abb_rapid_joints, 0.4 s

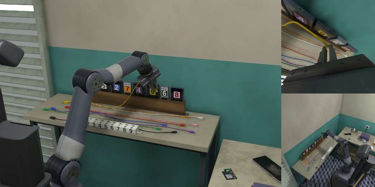R joints 18 33 50 1 64 -67, 658 -197 1007, 52 -16 -84, 61 -62 49, 10. Torso joints 305. Base. Camera -868 -686 1639, 87 32 -38, 34 -94 -2
MoveAbsJ [18.5,32.6,50.3,0.7,64.4,-67.2], vmax, fine, tool0;
g_MoveTo 10.4;
Set_torso [305.3];
Set_base [0.0,0.0,0.0];

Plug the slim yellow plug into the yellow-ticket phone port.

MoveAbsJ [19.1,32.1,49.3,5.7,63.7,-53.7], vmax, fine, tool0;
g_MoveTo 0.3;
Set_base [0.1,0.1,0.0];
